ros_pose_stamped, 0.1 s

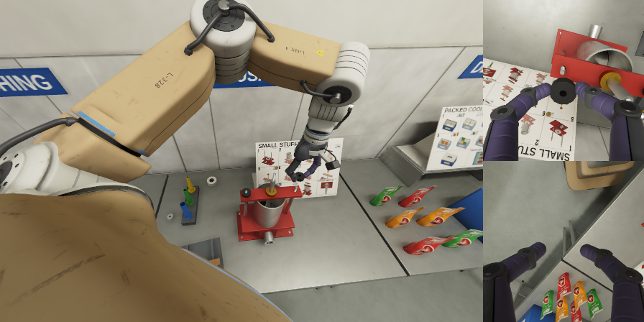R 292 -302 401, 0 0 -100, 17 99 0, 40, tips 0 -29 146, 0 28 146. L 439 120 342, 0 -1 -100, -88 47 -1, 25, tips 0 21 146, 0 -21 146. Base. Head 40 45. Camera 78 51 731, 53 46 -71, 65 -76 0
right_pose: {position: {x: 0.2922, y: -0.3016, z: 0.4006}, orientation: {x: 0.084, y: 0.997, z: 0.000, w: 0.000}}
right_gripper: {position: 0.0398}
right_thumb: {thumb_x: 0.0000, thumb_y: -0.0287, thumb_z: 0.1456}
right_index: {index_x: 0.0000, index_y: 0.0276, index_z: 0.1464}
left_pose: {position: {x: 0.4390, y: 0.1201, z: 0.3416}, orientation: {x: 0.513, y: -0.858, z: 0.004, w: 0.000}}
left_gripper: {position: 0.0249}
left_thumb: {thumb_x: 0.0000, thumb_y: 0.0207, thumb_z: 0.1455}
left_index: {index_x: 0.0000, index_y: -0.0208, index_z: 0.1463}
base: {forward: 0.0000, left: 0.0000, turn_left: 0.000}
head: {pan: 0.706, tilt: 0.787}

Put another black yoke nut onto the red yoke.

right_pose: {position: {x: 0.2923, y: -0.3016, z: 0.4006}, orientation: {x: 0.084, y: 0.997, z: 0.000, w: 0.000}}
right_gripper: {position: 0.0401}
right_thumb: {thumb_x: 0.0000, thumb_y: -0.0290, thumb_z: 0.1456}
right_index: {index_x: 0.0000, index_y: 0.0280, index_z: 0.1464}
left_pose: {position: {x: 0.4385, y: 0.1183, z: 0.3275}, orientation: {x: 0.513, y: -0.858, z: 0.003, w: -0.004}}
left_gripper: {position: 0.0104}
left_thumb: {thumb_x: 0.0000, thumb_y: 0.0085, thumb_z: 0.1414}
left_index: {index_x: 0.0000, index_y: -0.0022, index_z: 0.1399}
base: {forward: 0.0000, left: 0.0001, turn_left: 0.000}
head: {pan: 0.706, tilt: 0.788}
